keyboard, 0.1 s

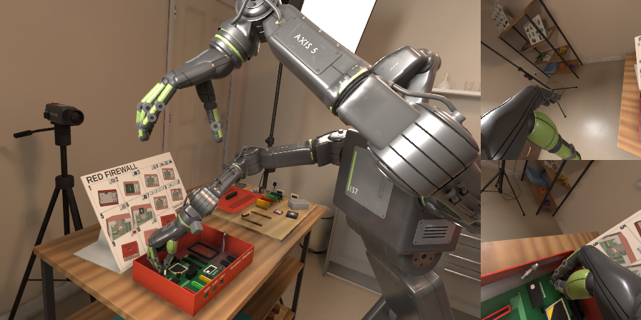R -165 519 724, 0 100 -1, -99 0 -13, 0, tips 14 42 124, 23 48 124, 6 51 125, -10 42 60, -21 40 54. L -85 89 479, 0 100 0, 97 0 24, 96, tips 15 12 123, 21 -106 124, 4 -106 125, -13 -107 122, -28 -104 102. Base. Camera 568, 3 25 97, 99 -11 0

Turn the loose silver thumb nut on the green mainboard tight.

R> s1 e12 L> s1
